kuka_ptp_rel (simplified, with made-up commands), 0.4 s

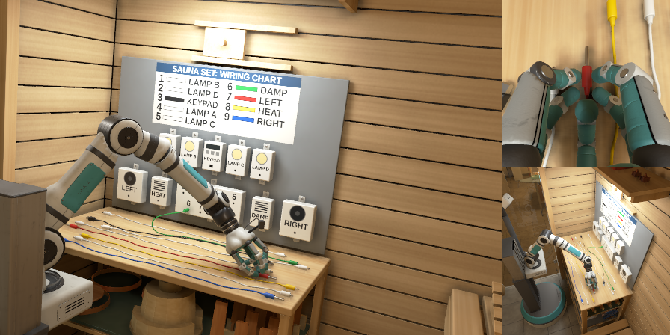R joints 30 30 98 123 -44 64, 542 -441 18, 1 -67 -74, -59 60 -54, 25, tips 0 -24 147, 24 -8 147, 10 13 146, 13 -17 93, -16 -5 147. Torso joints 588. Base. Camera -893 -927 609, 92 35 -17, 37 -92 11

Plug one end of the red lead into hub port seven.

GRIP(19.5)
SET_middle({middle_x -5.6, middle_y -6.6, middle_z -1.1})
SET_little({little_x 7.9, little_y 2.9, little_z -1.0})
